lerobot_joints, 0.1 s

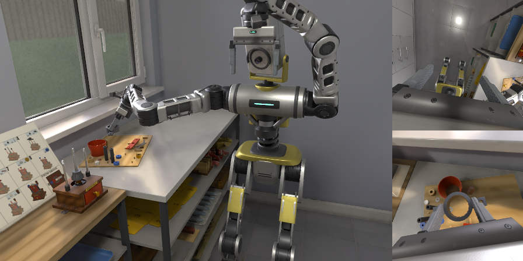R joints 80 42 90 100 131 89 -74, 94 -740 145, 25 -53 -81, -91 -42 0, 64. L joints 147 -3 -116 42 -32 116 -134, 403 13 485, 0 0 -100, 0 -100 0, 110. Torso joints 358. Base. Camera 1306 192 624, -88 -35 -33, -36 93 -3
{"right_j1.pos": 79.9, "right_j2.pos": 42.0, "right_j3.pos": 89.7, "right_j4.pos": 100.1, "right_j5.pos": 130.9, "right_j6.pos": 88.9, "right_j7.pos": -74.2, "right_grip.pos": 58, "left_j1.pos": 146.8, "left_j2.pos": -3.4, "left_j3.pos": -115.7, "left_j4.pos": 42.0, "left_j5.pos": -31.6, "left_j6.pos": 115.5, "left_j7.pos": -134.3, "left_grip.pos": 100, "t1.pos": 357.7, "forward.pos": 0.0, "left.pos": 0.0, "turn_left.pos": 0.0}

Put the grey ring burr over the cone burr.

{"right_j1.pos": 81.6, "right_j2.pos": 33.2, "right_j3.pos": 84.5, "right_j4.pos": 105.0, "right_j5.pos": 128.0, "right_j6.pos": 88.0, "right_j7.pos": -67.0, "right_grip.pos": 49, "left_j1.pos": 146.8, "left_j2.pos": -3.2, "left_j3.pos": -115.7, "left_j4.pos": 42.2, "left_j5.pos": -31.6, "left_j6.pos": 115.4, "left_j7.pos": -134.3, "left_grip.pos": 100, "t1.pos": 357.8, "forward.pos": -0.1, "left.pos": 0.0, "turn_left.pos": 0.0}
